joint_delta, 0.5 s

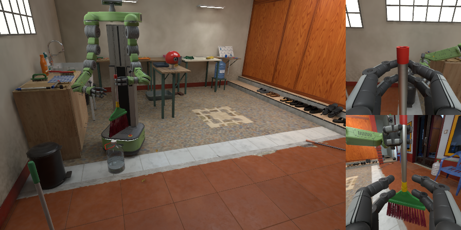R joints 2 8 18 40 116 -103 9, 491 40 854, 5 99 -13, 100 -5 0, 36, tips 19 -26 146, 18 26 146, -18 26 146, -18 -26 147. L joints 32 -8 28 65 130 -119 34, 501 164 967, 43 -91 0, -91 -43 0, 13, tips 18 13 146, 18 -16 145, -18 -15 146, -18 14 146. Torso joints 761. Base. Camera 2040 807 1347, -92 -9 -39, -11 99 2

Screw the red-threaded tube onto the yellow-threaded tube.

R663292734720401296803491t499502499i500496499m500496499r500505499 L501526435438469558367487t500475487i500534481m500536479r500465479 B500500500
